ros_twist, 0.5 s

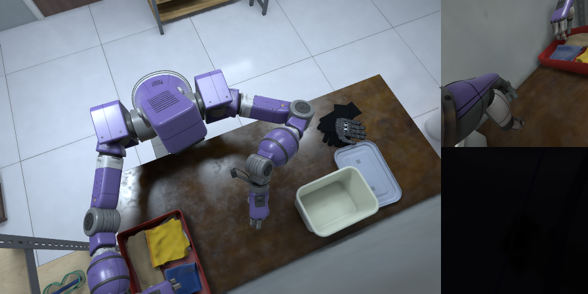R 651 -184 98, 5 3 -100, -5 100 3, 30, tips 15 24 125, 23 69 126, 6 69 125, -10 40 66. L 518 185 143, 10 -3 -99, -96 25 -11, 44, tips 15 -17 124, 24 -76 125, 7 -76 125, -10 -40 66. Base. Camera 611 31 1200, -33 11 -94, 33 94 0

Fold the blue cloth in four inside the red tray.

right_twist: {linear: {x: -0.011, y: -0.002, z: 0.018}, angular: {x: 0.00, y: 0.06, z: -0.39}}
right_gripper: {position: 0.033}
right_thumb: {thumb_x: 0.000, thumb_y: -0.002, thumb_z: 0.000}
right_index: {index_x: 0.000, index_y: 0.002, index_z: 0.000}
right_middle: {middle_x: 0.000, middle_y: 0.004, middle_z: 0.000}
right_ring: {ring_x: 0.000, ring_y: 0.000, ring_z: 0.000}
left_twist: {linear: {x: 0.000, y: 0.000, z: 0.000}, angular: {x: 0.00, y: 0.00, z: 0.00}}
left_gripper: {position: 0.044}
left_thumb: {thumb_x: 0.000, thumb_y: 0.000, thumb_z: 0.000}
left_index: {index_x: 0.000, index_y: 0.000, index_z: 0.000}
left_middle: {middle_x: 0.000, middle_y: 0.000, middle_z: 0.000}
left_ring: {ring_x: 0.000, ring_y: 0.000, ring_z: 0.000}
cmd_vel: {linear: {x: 0.000, y: 0.000}, angular: {z: 0.000}}
